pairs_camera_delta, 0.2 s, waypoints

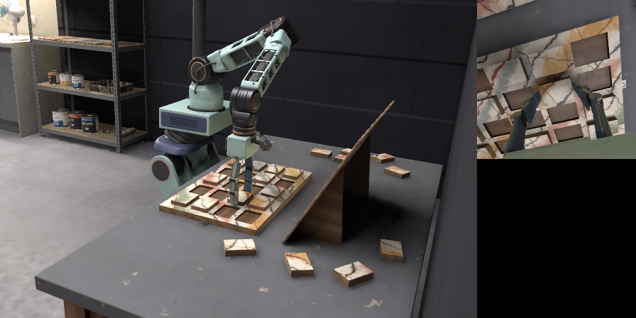R 8 99 1397, -4 94 34, -43 29 -86, 82. Base. Camera 599, 4 -94 -33

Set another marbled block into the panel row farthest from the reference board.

position x=+1 y=-19 z=-6 rotation rx=+0.0 ry=+0.0 rz=-0.1 grip=-14 | base forward=+0 left=+0 turn_left=+0.0
